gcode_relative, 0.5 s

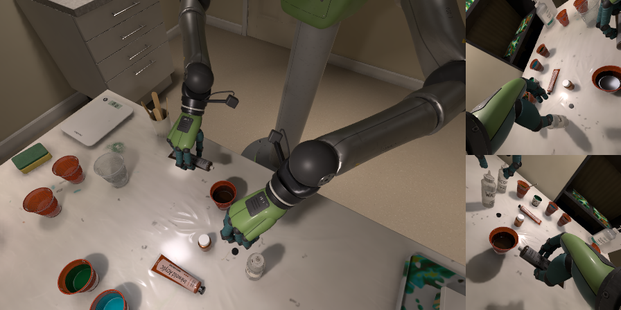R 648 125 122, 1 9 -100, 92 39 4, 29, tips 16 24 124, 23 68 125, 6 68 125, -10 41 56, -22 42 51. L 684 382 175, 4 11 -99, -92 39 1, 34, tips 15 -22 125, 24 -71 125, 6 -71 125, -10 -40 66, -22 -39 60. Camera 828 503 699, -38 -45 -81, -76 65 0

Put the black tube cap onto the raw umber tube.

T1 G91 G1 X-26.7 Y-42.0 Z59.1 A13.6 B-9.7 C-5.2 S14.5
T1 M100 (thumb) -1.2 0.6 0.2
T2 G91 G1 X7.6 Y-13.4 Z-63.4 A0.0 B0.0 C0.0 S34.1
